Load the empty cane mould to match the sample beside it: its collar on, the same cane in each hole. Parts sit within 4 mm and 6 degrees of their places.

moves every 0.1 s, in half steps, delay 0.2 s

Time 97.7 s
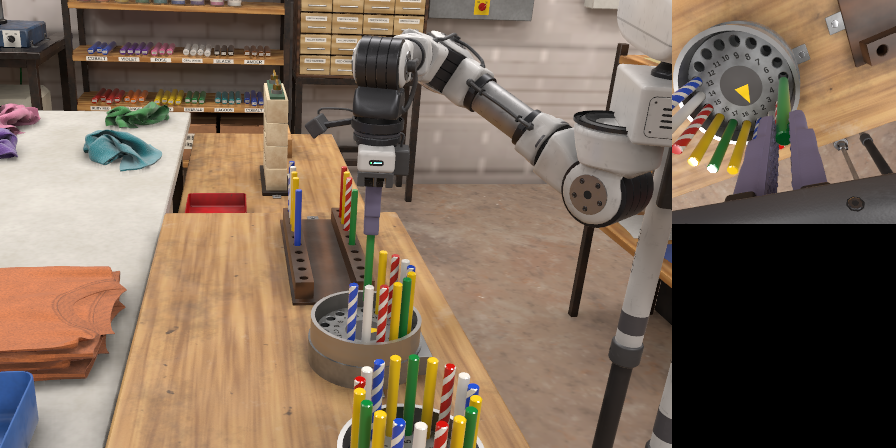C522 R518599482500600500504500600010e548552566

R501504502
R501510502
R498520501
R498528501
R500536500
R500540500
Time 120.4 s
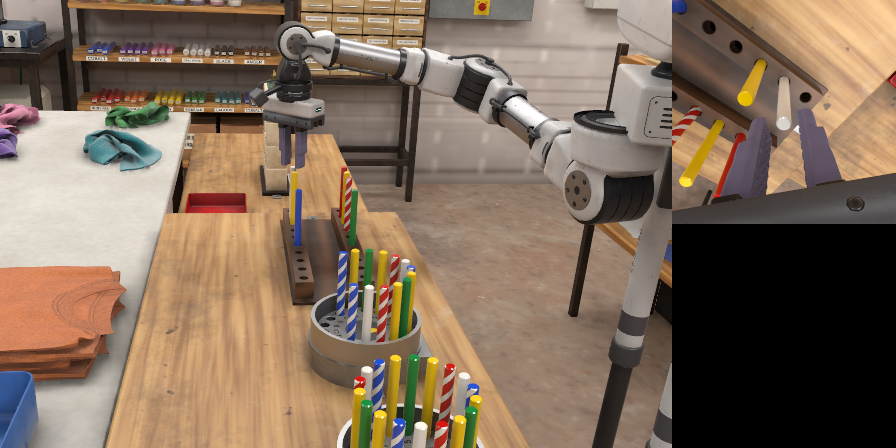C522 R484608579500600500415500553022e572567590

R500502500
hold
R500500500
R500500500500500500478
hold
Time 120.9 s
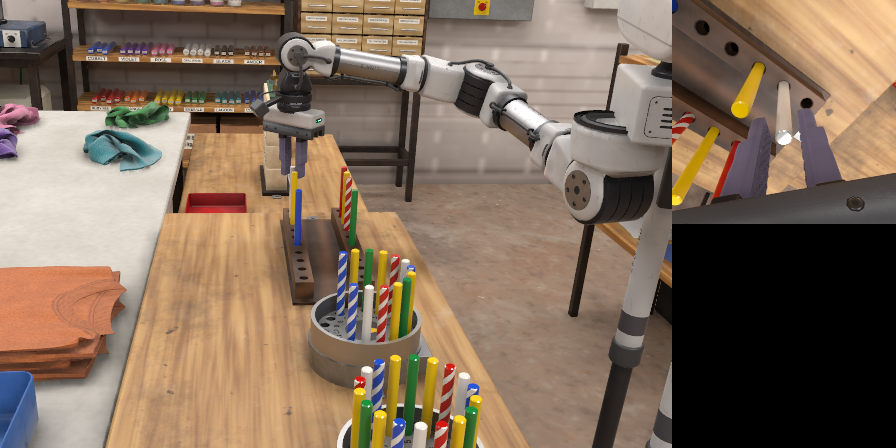C522 R484611579500600500415500553022e573568590

hold
hold
hold
hold
R500482500
R499452498
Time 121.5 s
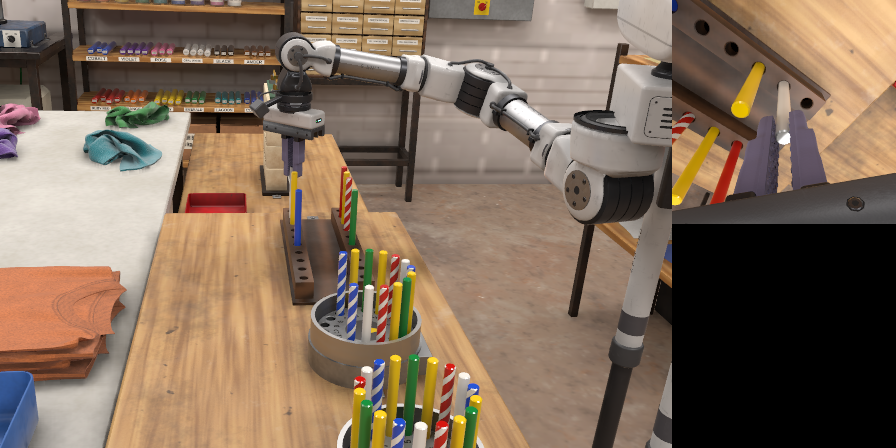C522 R484611579500600500415500553010e573568590

R499420498
R502398499
R502386499
R500384497
R504392485
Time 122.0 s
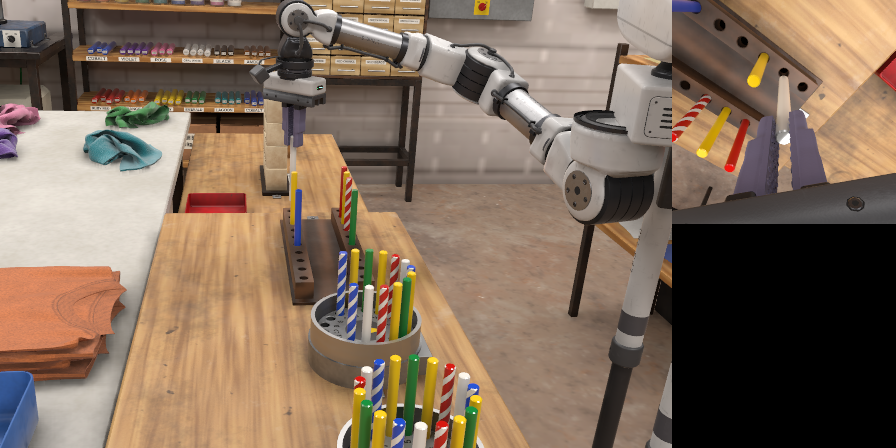C522 R484590579500600500415500553010e570557585

R508406464
R513426438
R516450412
R520466397
R522474390
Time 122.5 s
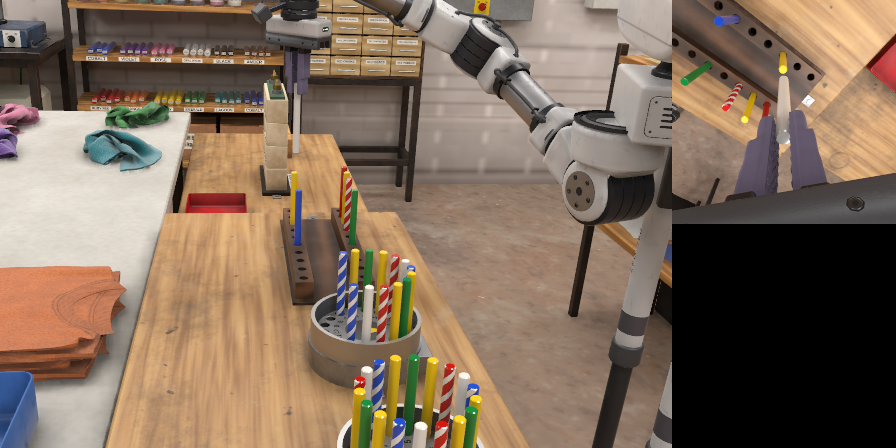C522 R487567564500600500415500553010e568545578

R521478389
R521484389
R521488389
R522492390
R521496389
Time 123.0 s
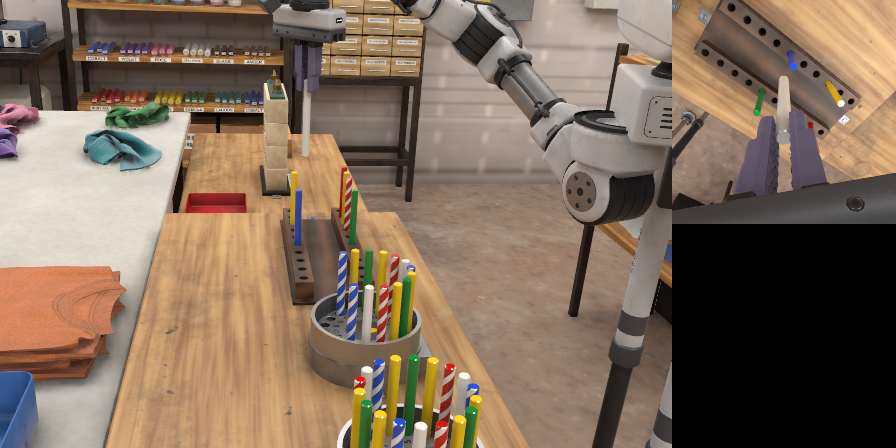C522 R492562537500600500415500553010e567540574

R522502390
R521506389e461504472
R521508389e454510469
R521514391500500500500e459500463
R521520391e455504461
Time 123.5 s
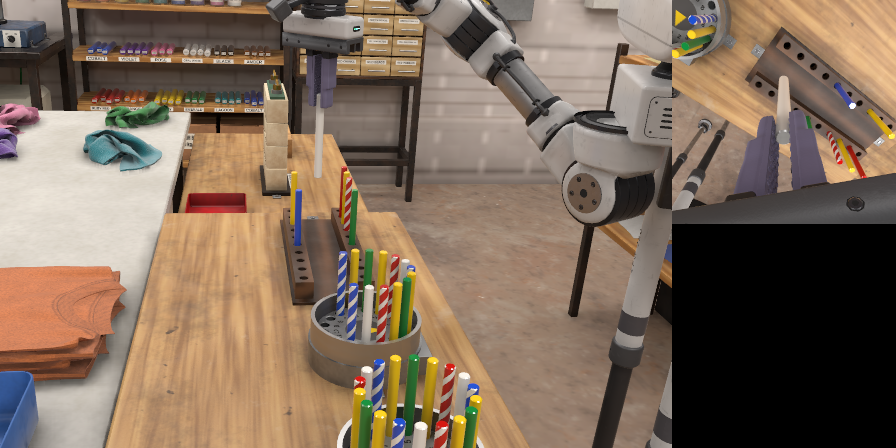C522 R499562507500600500415500553010e558538566

R522526390e446516458
R519534393498500501500e451512455
R515544411e464510462
R513550438e462528476
R507560467e464548495
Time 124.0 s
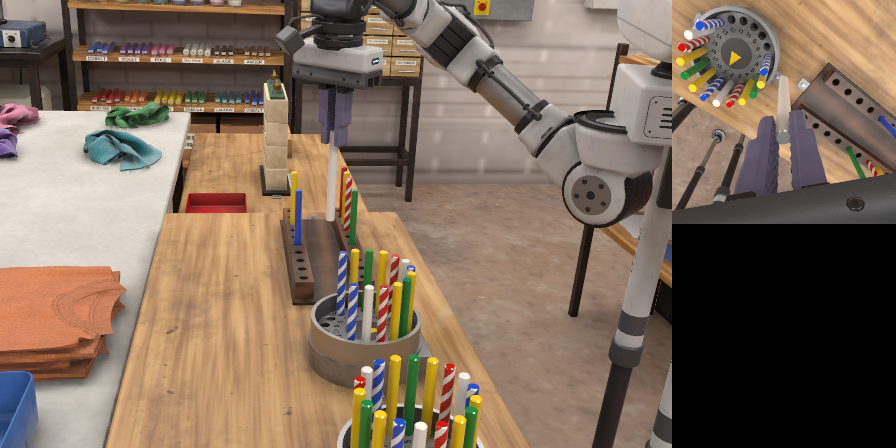C522 R504571479500600501415500553010e546540554

R500570487e476546508
R499576498e486540515
R501576502
R500570500
R500562500
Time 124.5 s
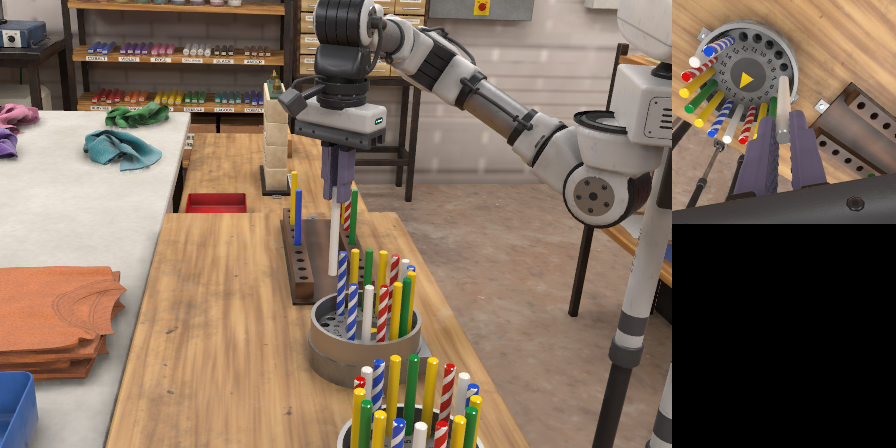C522 R505589475500600500415500553010e540551556

R500542500
R498518501
hold
hold
hold
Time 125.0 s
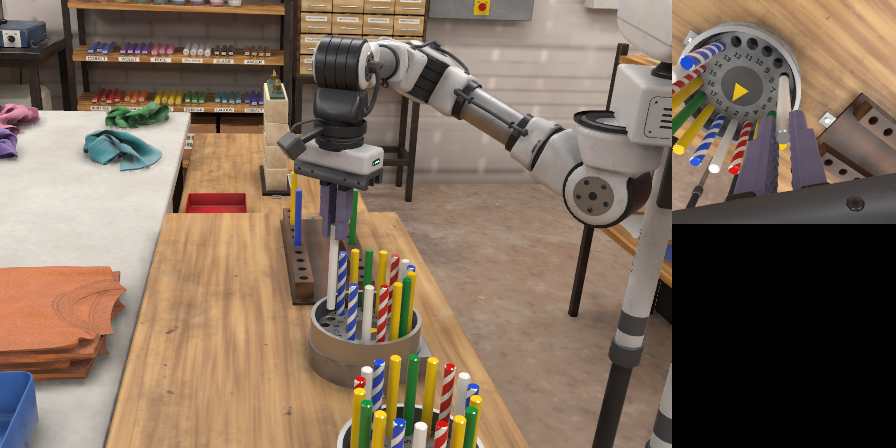C522 R505598475500600500415500553010e539555557

R502504503
R502512503
R502520503
R501528502
R500536500
R500540500
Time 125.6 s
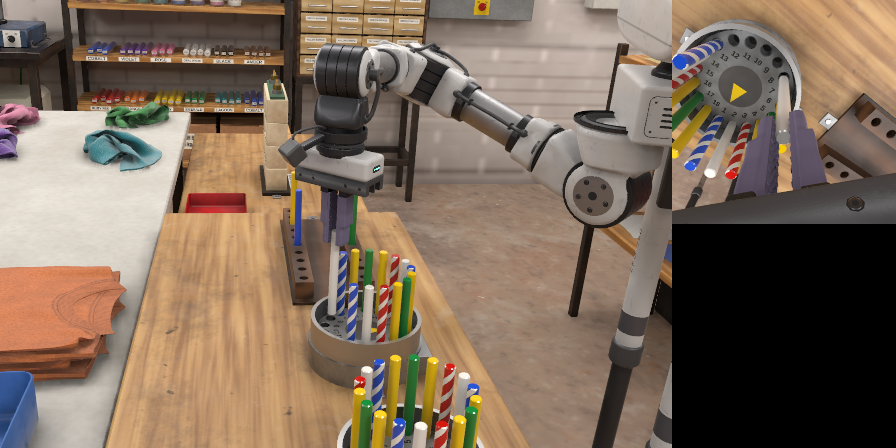C522 R506602476500600500415500553010e539557559

R500536500
R500528500
R500516500
hold
hold
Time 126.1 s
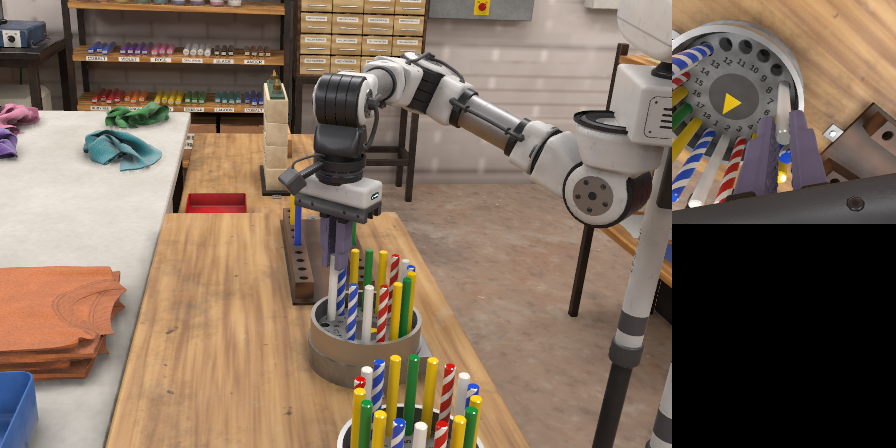C522 R506611475500600500415500553010e539560559

R500500500500500500512
hold
hold
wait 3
R500496500
R500482500
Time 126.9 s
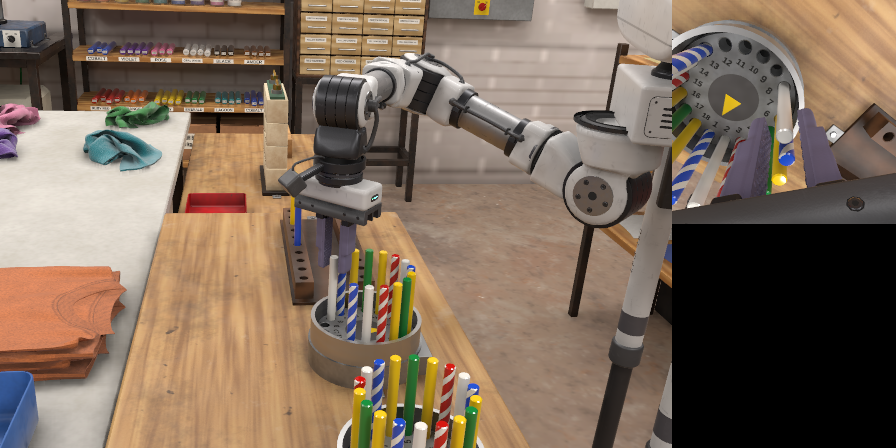C522 R506611475500600500415500553022e539560560

R500466500
R501460504500498500500
R502462516500494500500
R504468545500492500500
R506476574502492499500
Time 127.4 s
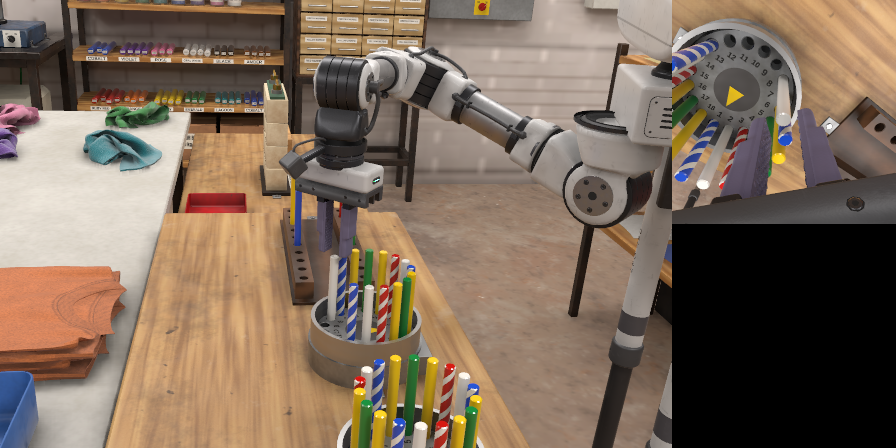C522 R506603477500600500414500551022e540557560

R507482598502490499500
R508488610500490500500
R509492614500490500500
R509494614502490499500e580500562
R507498612502490499500e582496556
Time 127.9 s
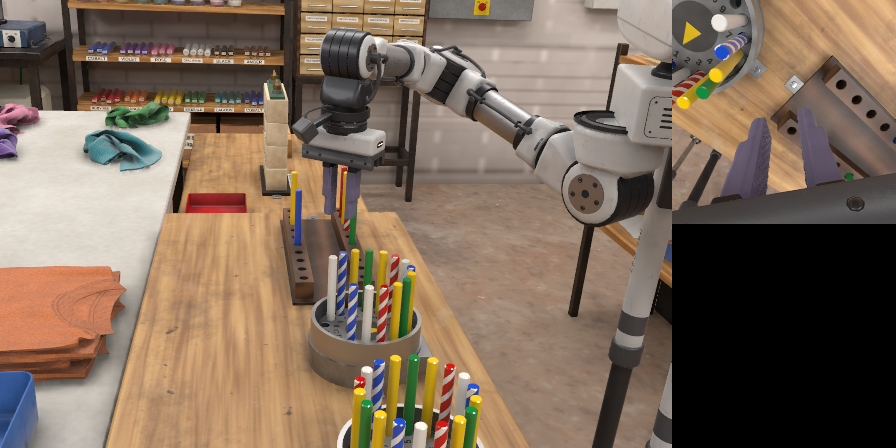C522 R507598502499600500410499544022e555560577

R509500614500490500500e580506550
R509504614499490498500e584496542
R507506615502490499500e582496536
R509506614502490499500e573506530
R509508614500490500500e573498523
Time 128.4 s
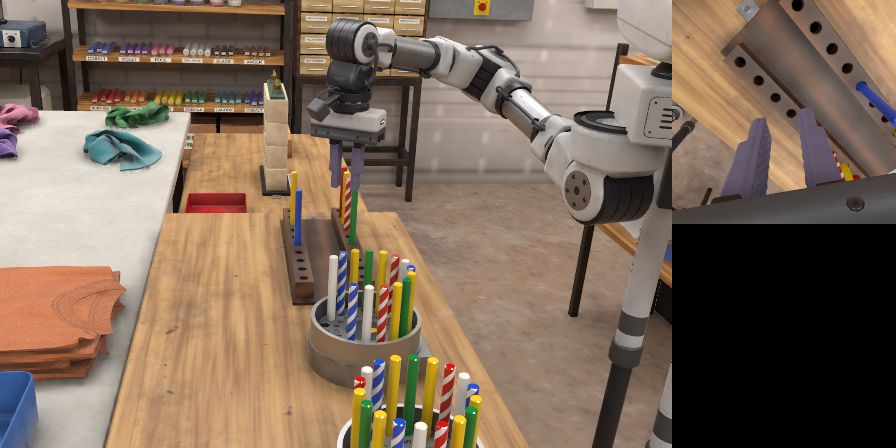C522 R509598536500600500406500534022e577559589

R507512612500490500500e567500519
R508514607502490499500e553512517
R506518588502490499500
R504522565500490500500
R503528533500492500500
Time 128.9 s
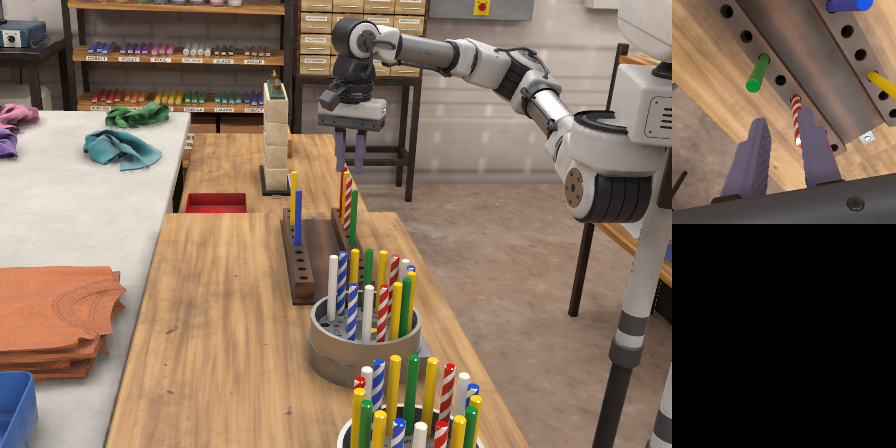C522 R511602561500600500403500526022e593562595

R501534512500494500500
R498536501503496500500
R500534500
R499520498500500500500
R500508500
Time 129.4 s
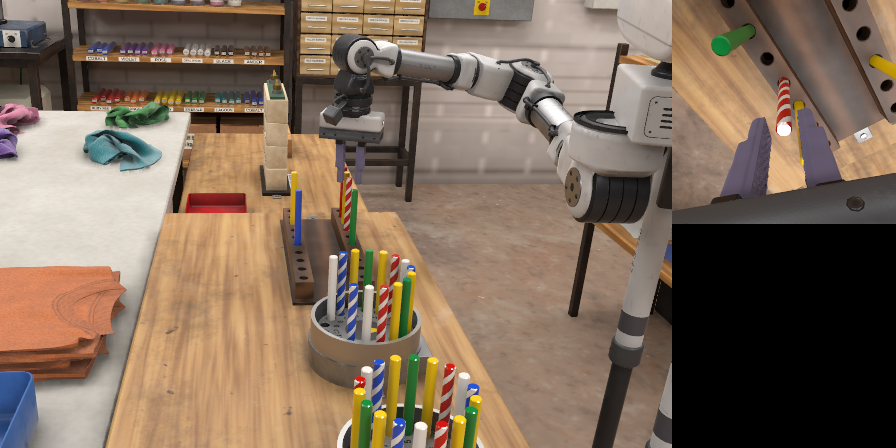C522 R511610565500600501402500521022e595567596

hold
hold
R500498500500500500478
hold
hold
hold
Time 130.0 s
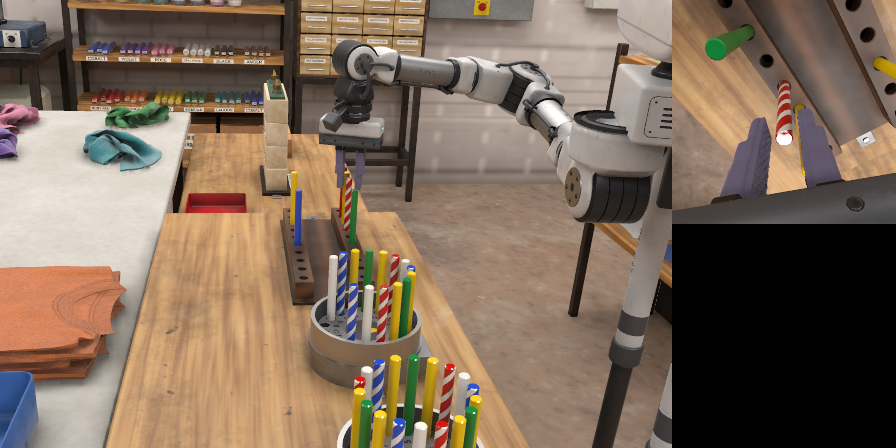C522 R511611566500600500402500521021e595568597

R500496500
R499468498
R499436498
R500408497
R501394494
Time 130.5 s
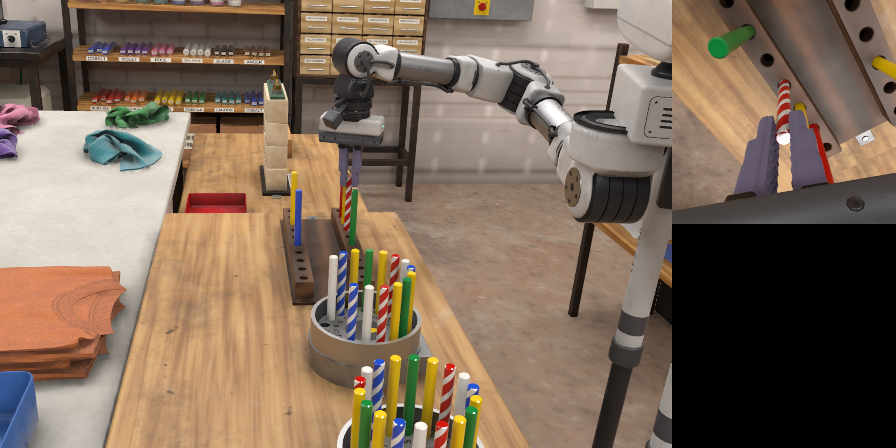C522 R511607565500600500402500521010e594565596

R499390478
R496396458
R494410432
R492428413
R491446399
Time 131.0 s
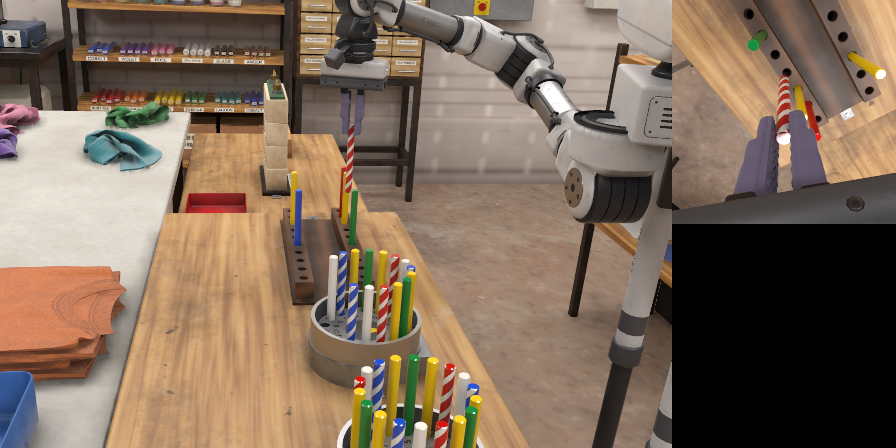C522 R511579559500600500402500521010e589550589

R492460393
R491468392
R489474390
R489478390e437486460
R489482390e435492457
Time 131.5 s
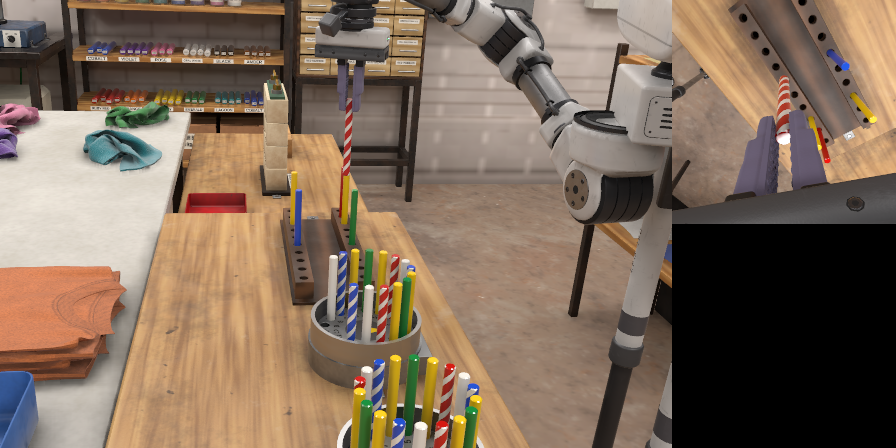C522 R508567532500600501402500521010e576539579

R491488392e429498453
R491492392e429500449
R489498390e435494444
R489502390e434500440
R491508392500500503500e432510436
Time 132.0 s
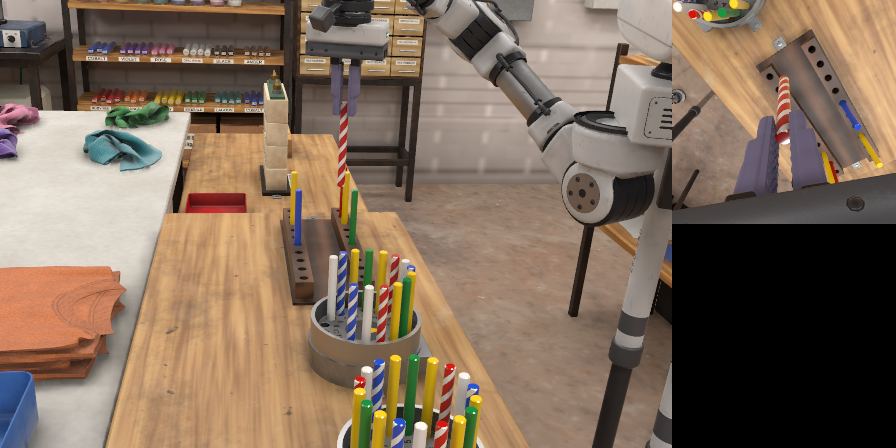C522 R506563502501600500402500521010e558538565

R490516397
R491524412
R494530429
R496542455e466526478
R496552475e465546497
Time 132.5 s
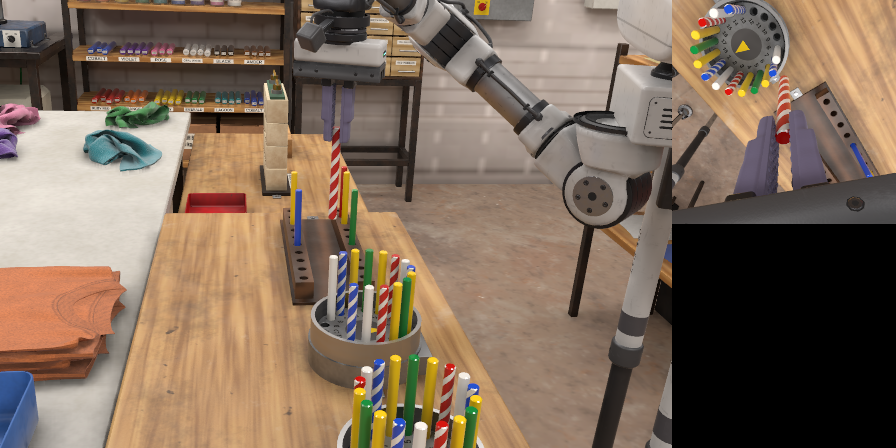C522 R504567476500600501402500521010e544538549

R498564491e474548509
R500574497
R500580500
R498580501
R500572503
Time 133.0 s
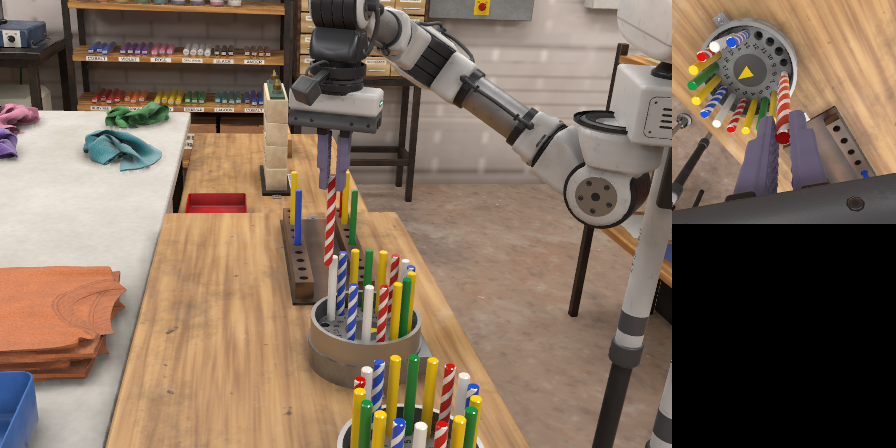C522 R503584471500600500402500521010e538549551

R501560502
R500534500
hold
R500500500
hold
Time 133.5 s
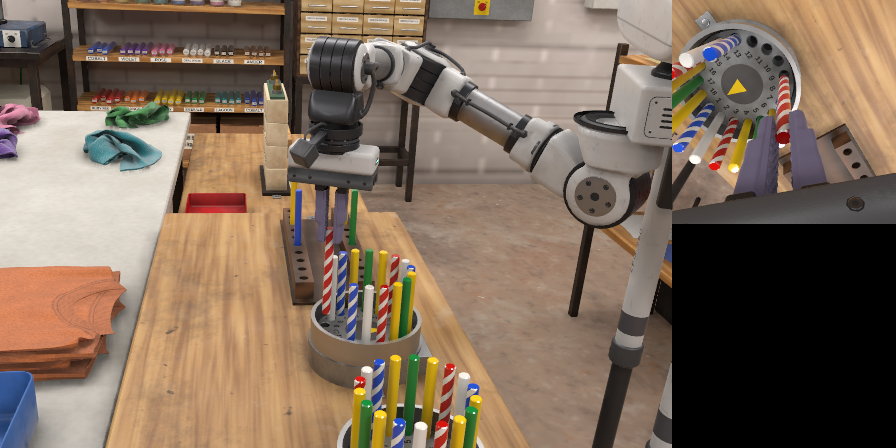C522 R503598471500600500402500521010e537555554

hold
R501504502
R503512500
R501522502
R500528500
R500536500
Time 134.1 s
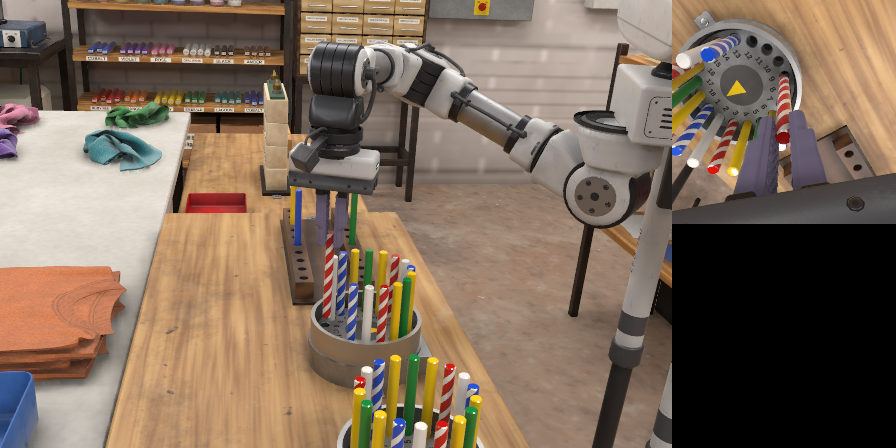C522 R504601471500600500402500521010e537556554

R500540500
R500536500
R500528500
R500516500
hold
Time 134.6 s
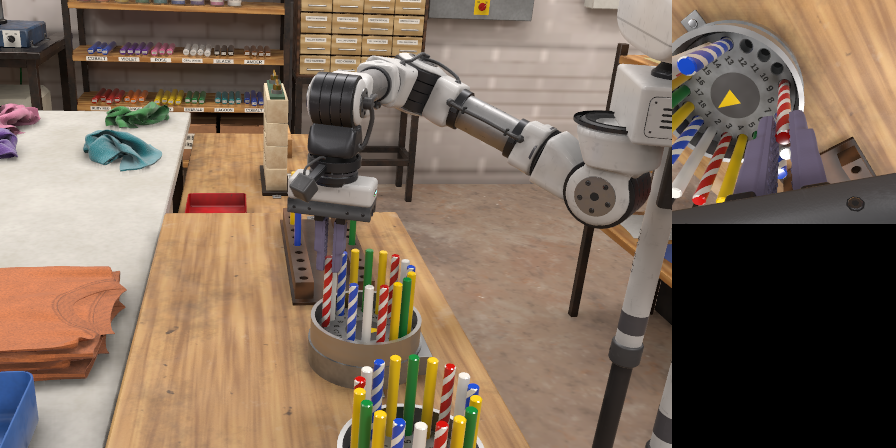C522 R504610471499600500402499521010e536560555

hold
R500502500500500500512
hold
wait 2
R500500500
hold
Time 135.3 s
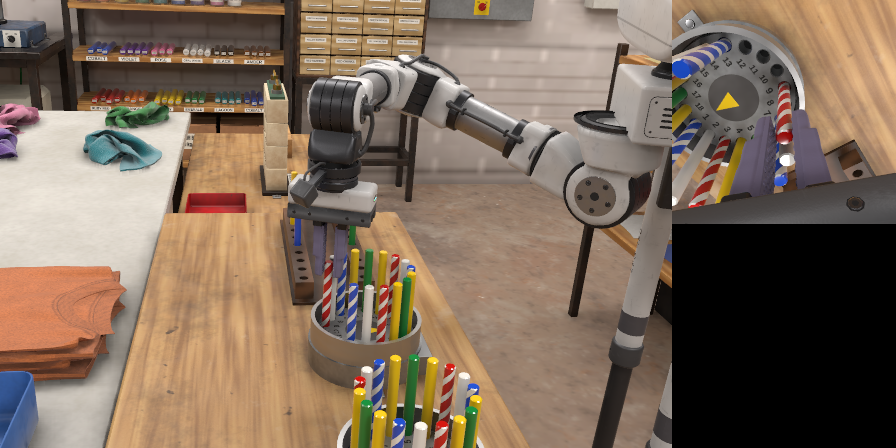C522 R504611471499600500402499521022e536560555

R500488500
R500470500
R501458502500498500500
R502456509500496500500
R502464529502494499500
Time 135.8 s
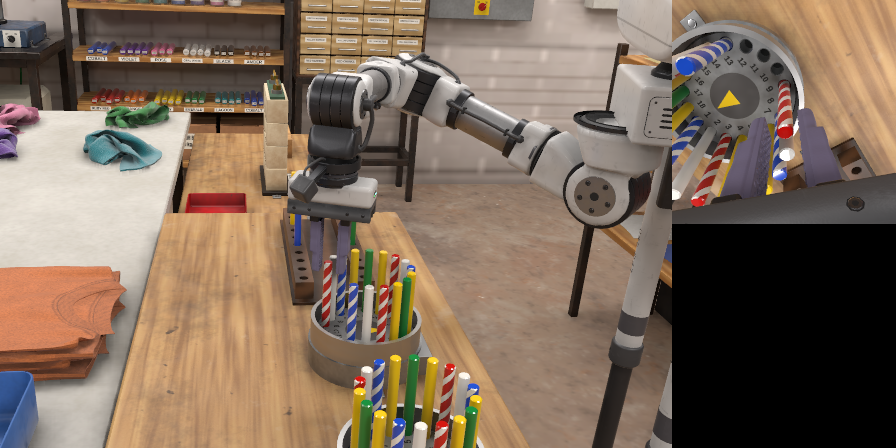C522 R504607471499600500402499521022e536558555

R505470559502492499500
R506478588500492500500
R507484605500492500500
R507490612499490498500
R507494615499490498500
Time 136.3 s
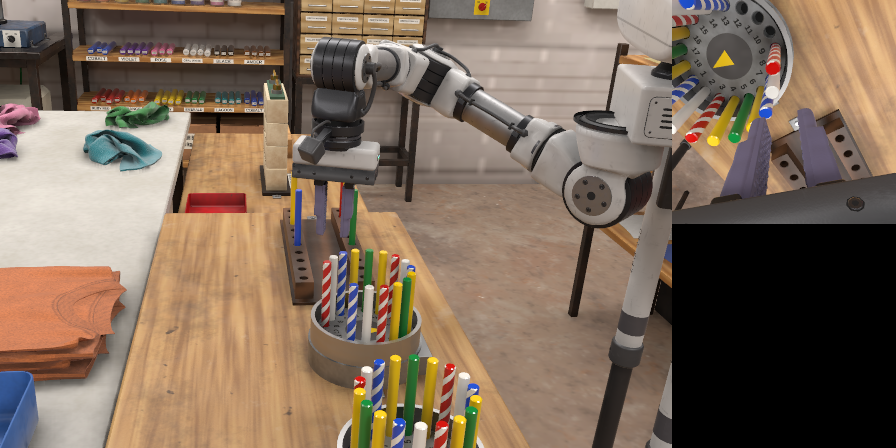C522 R505599486499600500401499515022e546558567

R508496617502490499500e580498565
R507498615502492499500e582492556
R509498614502492499500e579502551
R509502614500492500500e583496543
R507504615500490500500e581494537
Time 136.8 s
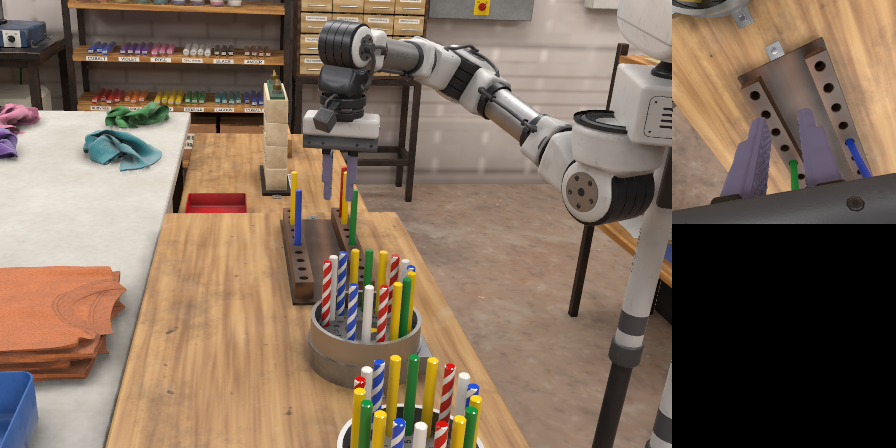C522 R506597516500600500400500506022e566560584

R509504614502490499500
R509506614502490499500e568506526
R507508615500492500500e570494520
R508508617500492500500
R509512614500490500500
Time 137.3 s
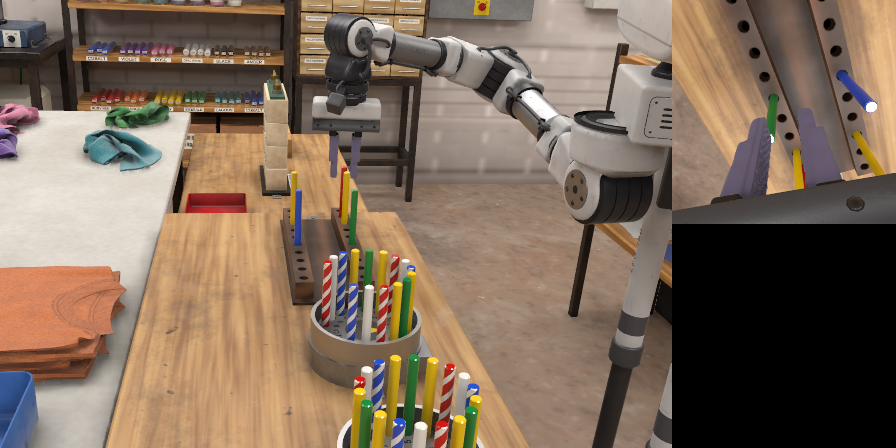C522 R508598547500600500400500497022e586560592

R508518600502490499500e541510511
R505522576502492499500e534488502
R503524548503492500500e521494501
R501530522501494502500e511508504
R499538506500496500500
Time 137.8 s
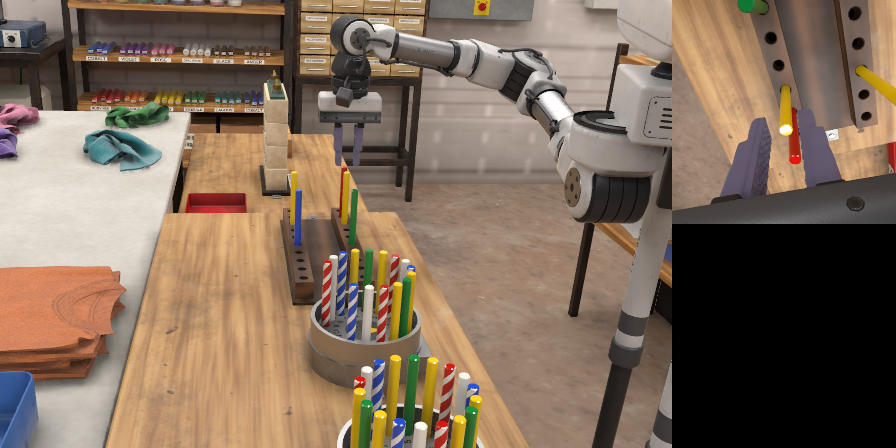C522 R510603573500600500401500489022e596561595

R500538500500498500500
R499530498
hold
R500504500
hold
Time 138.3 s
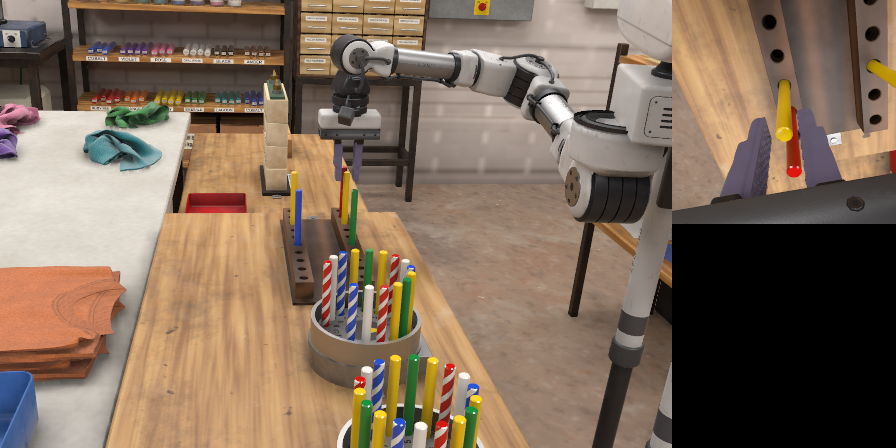C522 R510611574500600500401500486022e597565596

hold
R500498500500500500478
hold
hold
hold
hold
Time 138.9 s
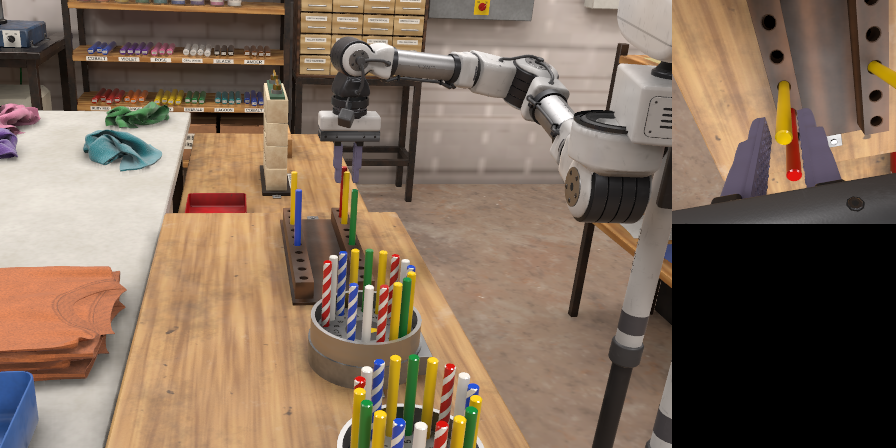C522 R510611574500600500401500486011e597565596

hold
R500486500
R500460500
R500432497
R500414493
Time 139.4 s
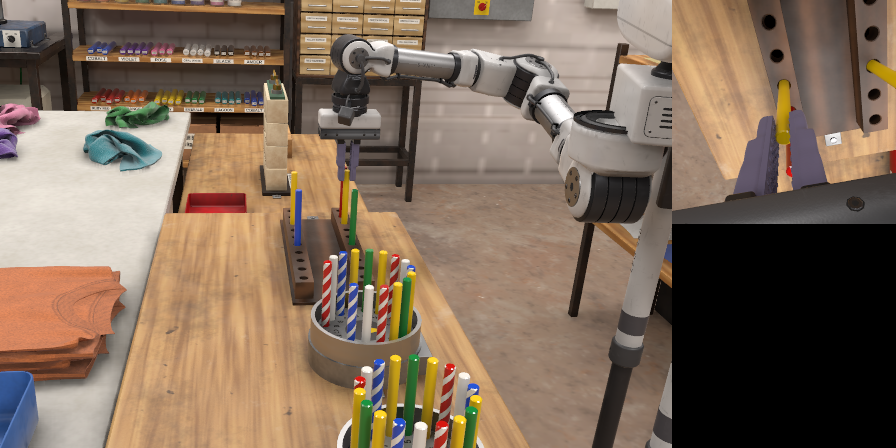C522 R510607574500600500401500487010e597563596

R500404480
R497404460
R494414436
R493428415
R493442402
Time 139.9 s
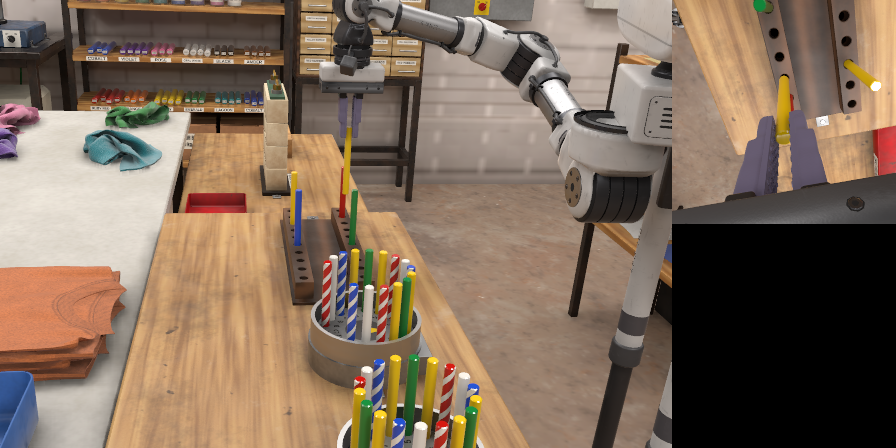C522 R509584566500600500401500487010e593551590

R494450396
R493454395
R492456393e451470465
R492458393e441482465
R493462395
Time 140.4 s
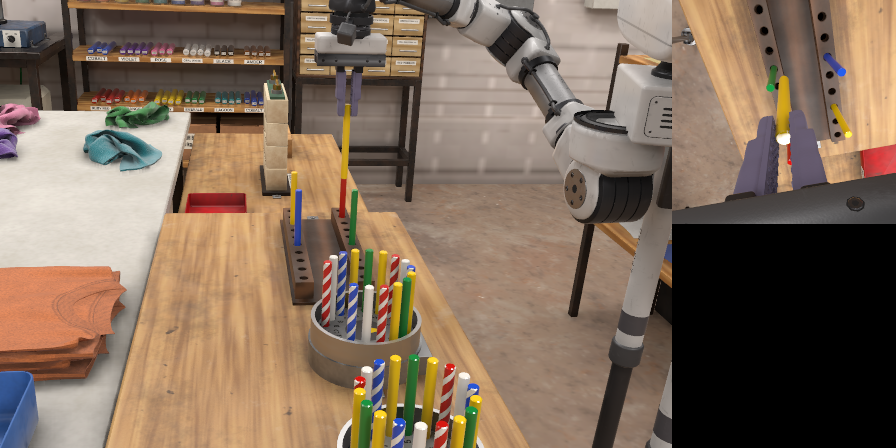C522 R508569536500600500401500487010e581540582

R493466395e437484457
R493468395e432490454
R492472393e436488448
R491476396e431496445
R493482395e435494441
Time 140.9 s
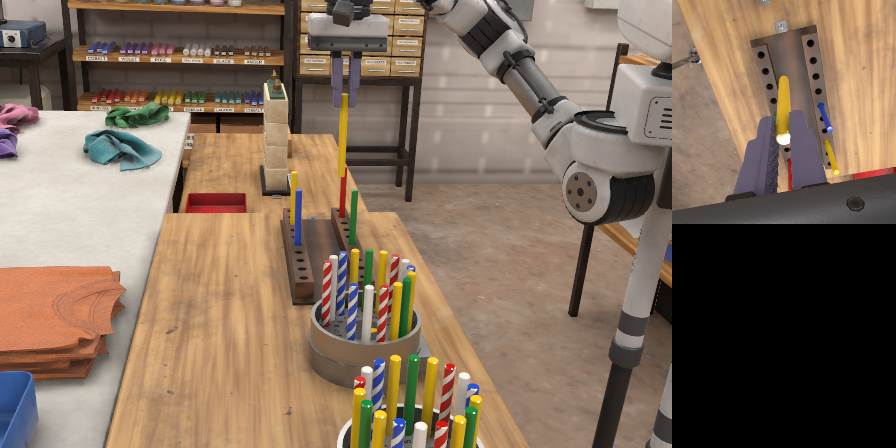C522 R506560507500600500401500487010e565536569

R491488396e434500437
R493494395e436504433
R493504395e445502431
R492516400e458496434
R494524412500500503500e455514444
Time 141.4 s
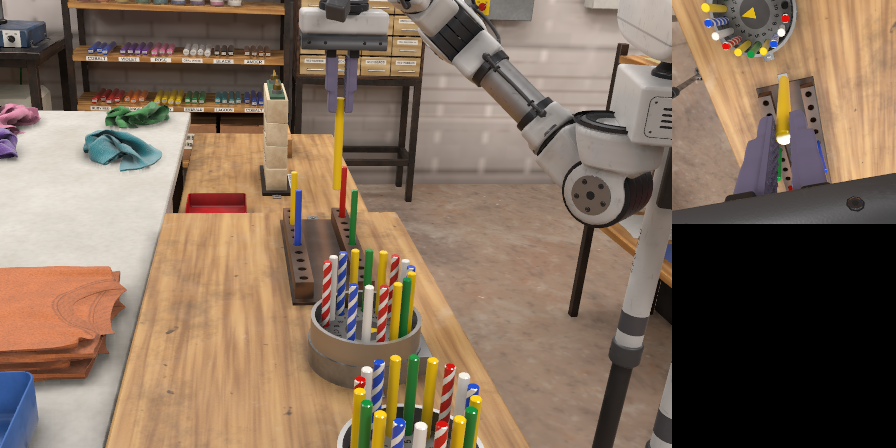C522 R504558482501600500401501487010e548536552

R495538434e453532461
R495554456
R497568477
R500584493
R500598500
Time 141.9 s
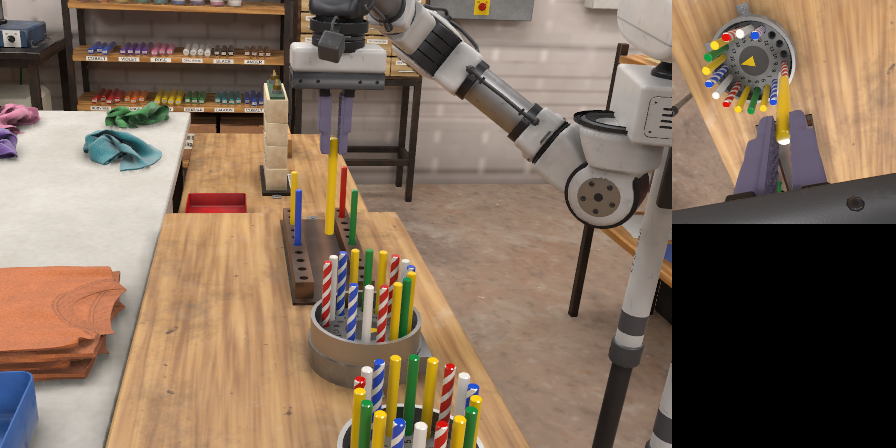C522 R503570466500600500401500487010e538542543

R498610501
R498602501
R498580501
R500550500
R502522499
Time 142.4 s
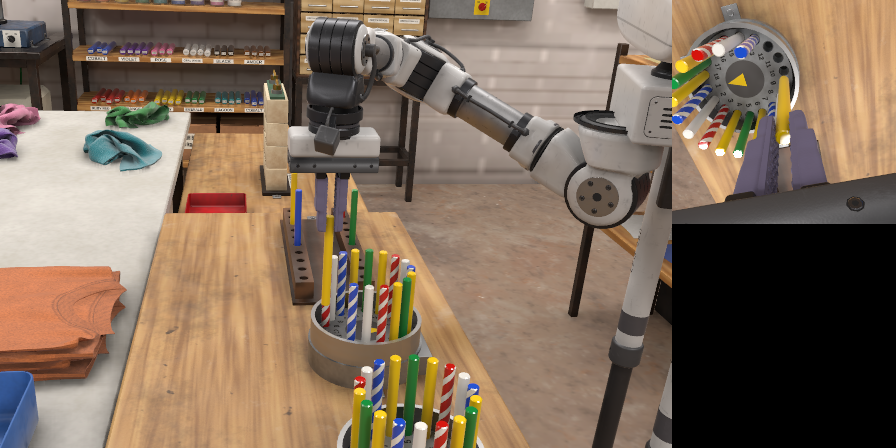C522 R503596466500600500401500487010e535553549

hold
hold
hold
R500504500
R501510502
R501518502
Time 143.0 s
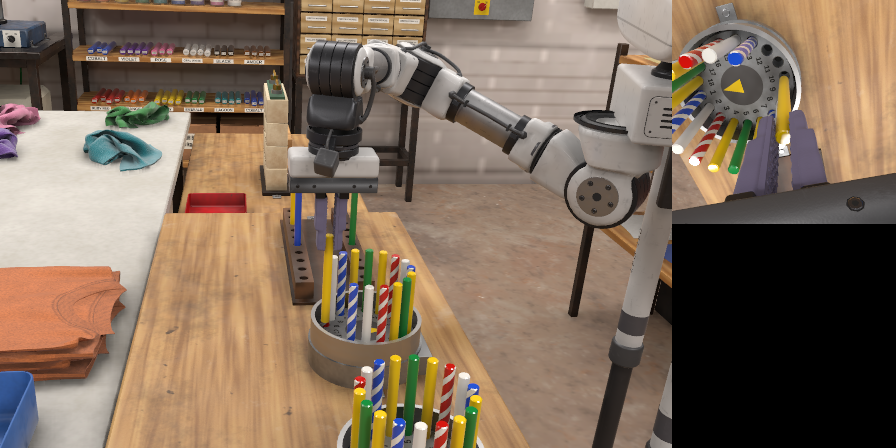C522 R503599466500600500401500487010e535555550

R498526501
R500536500
R500540500
R500536500
R500528500
